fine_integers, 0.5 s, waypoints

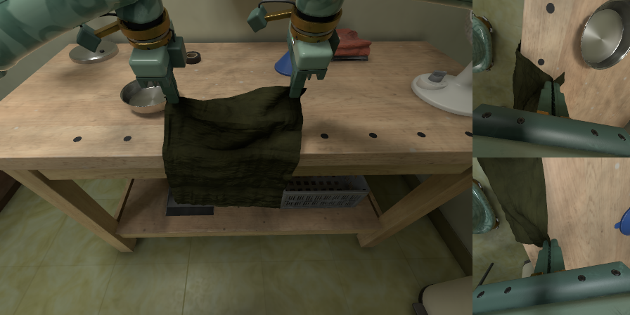R 584 -120 998, 21 -4 -98, 98 1 21, 2. L 570 129 994, 22 0 -98, 98 1 22, 2. Base. Head 0 50. Camera 203 0 1236, 64 0 -77, 0 -100 0
58445,-12043,99795,20822,20966,1747,185,56995,12932,99428,20976,21100,2247,248,0,0,0,7,8729

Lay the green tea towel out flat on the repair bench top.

67351,-12297,91299,21611,21753,-488,0,65829,12893,91365,21925,22205,410,0,12,1,0,8,8725
